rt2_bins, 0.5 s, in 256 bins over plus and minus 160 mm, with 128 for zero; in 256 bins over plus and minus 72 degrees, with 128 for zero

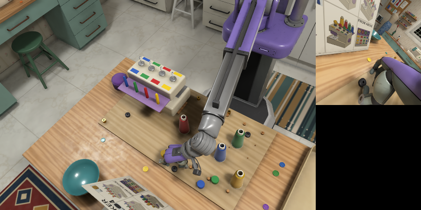R 835 28 42, 0 0 -100, 43 -90 0, 18, tips 17 22 105, 17 74 105, 7 36 86, -8 31 78, -18 32 70. Base. Camera 1132 288 1037, -42 -40 -81, -56 82 -11

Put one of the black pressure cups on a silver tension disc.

0 128 128 106 128 128 127 207 128 128 128 128 128 128 128 128 128 128 128 128 128 128 128 128 128 128
